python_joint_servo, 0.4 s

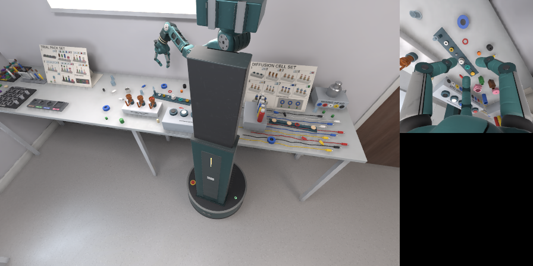R joints -58 49 63 33 -88 128, 334 517 244, 0 0 -100, 44 -90 0, 42, tips 0 -29 152, 26 15 152, -25 15 152. Torso joints 836. Base. Camera -693 -166 986, 57 25 -79, 36 -93 -3
arm.servo_j([-1.009, 0.849, 1.095, 0.578, -1.534, 2.227])
arm.gripper.move(0.042)
arm.move_thumb(0.000, -0.029, 0.152)
arm.move_index(0.026, 0.015, 0.152)
arm.move_middle(-0.025, 0.015, 0.152)
torso.move(0.836)
base.move(0.000, 0.000, 0.000)

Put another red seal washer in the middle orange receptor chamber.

arm.servo_j([-1.011, 0.847, 1.092, 0.577, -1.530, 2.226])
torso.move(0.800)
